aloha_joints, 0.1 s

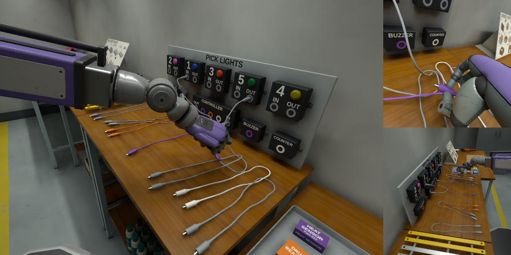R joints 33 79 30 -2 -32 32, 615 -332 78, 35 11 -93, 54 -83 10, 0, tips 17 37 104, 20 57 102, 7 33 70, -8 29 64, -17 31 56. Torso joints 693. Base. Camera 232 -633 390, 61 65 -46, 75 -66 6
[0.570, 1.383, 0.030, -0.034, -0.559, 0.554, 0.00, 0.017, 0.037, 0.104, 0.020, 0.057, 0.102, 0.007, 0.033, 0.070, -0.008, 0.029, 0.064, -0.017, 0.031, 0.056, 0.693, 0.000, 0.000, 0.000]

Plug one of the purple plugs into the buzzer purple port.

[0.459, 1.367, 0.039, -0.567, -0.588, 1.284, 0.00, 0.022, 0.063, 0.083, 0.024, 0.036, 0.084, 0.007, 0.033, 0.069, -0.009, 0.029, 0.062, -0.016, 0.031, 0.056, 0.693, 0.000, 0.000, 0.000]
